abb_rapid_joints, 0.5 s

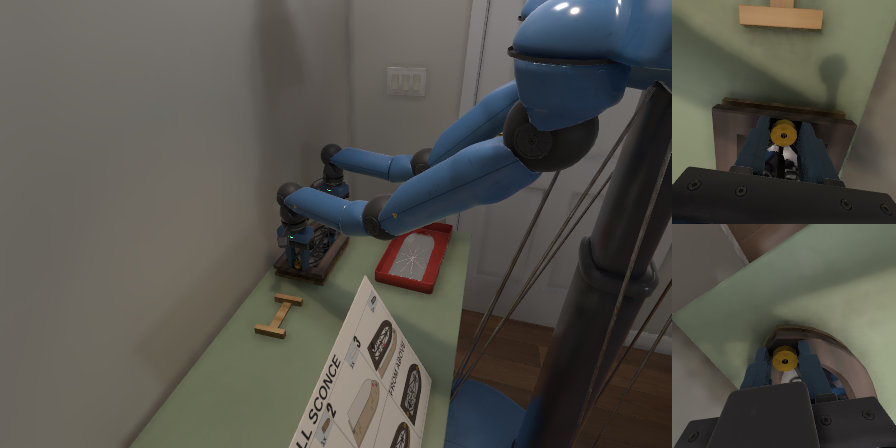R joints 8 35 57 0 -92 97, 632 -296 55, 0 0 -100, -96 27 0, 33. L joints -22 42 44 0 -87 -70, 625 -3 56, 0 0 -100, 100 -4 0, 33. Torso joints 735. Base. Camera 137 811 766, 35 -78 -53, -92 -38 -4
T_ROB_R: MoveAbsJ [8.3,35.2,56.9,-0.1,-92.2,97.3], vmax, fine, tool0;
T_ROB_R: g_MoveTo 33.1;
T_ROB_L: MoveAbsJ [-21.8,42.4,44.2,0.2,-86.5,-70.3], vmax, fine, tool0;
T_ROB_L: g_MoveTo 33.1;
Set_torso [735.1];
Set_base [0.0,0.0,0.0];

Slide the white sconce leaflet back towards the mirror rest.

T_ROB_R: MoveAbsJ [8.8,35.1,59.9,-0.1,-95.1,80.8], vmax, fine, tool0;
T_ROB_R: g_MoveTo 44.1;
T_ROB_L: MoveAbsJ [-20.9,40.3,52.9,0.2,-93.1,-67.4], vmax, fine, tool0;
T_ROB_L: g_MoveTo 50.6;
